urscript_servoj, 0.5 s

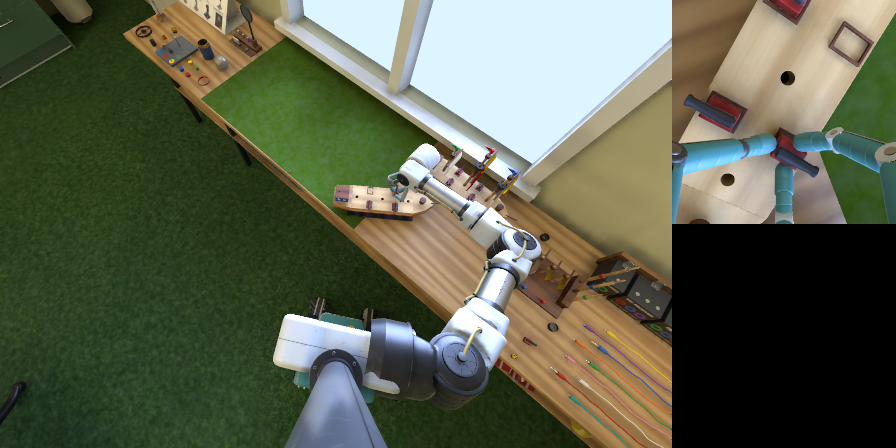R joints 66 34 -85 90 69 -74 50, 631 -115 100, 9 12 -99, 99 13 10, 17, tips 0 -14 199, 13 8 199, -14 8 199. Torso joints 475. Base. Camera 33 4 1194, 35 8 -93, 21 -98 0
servoj([1.1504, 0.5877, -1.4759, 1.5766, 1.2028, -1.2832, 0.8673])
rq_move(230)
set_thumb([0.000, -0.014, 0.199])
set_index([0.013, 0.008, 0.199])
set_middle([-0.014, 0.008, 0.199])
set_torso([0.475])
set_base([0.000, 0.000, 0.0000])

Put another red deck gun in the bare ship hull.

servoj([1.1892, 0.4862, -1.5129, 1.4695, 1.2207, -1.3956, 0.8681])
rq_move(251)
set_thumb([0.000, -0.012, 0.198])
set_index([0.006, 0.006, 0.197])
set_middle([-0.005, 0.007, 0.197])
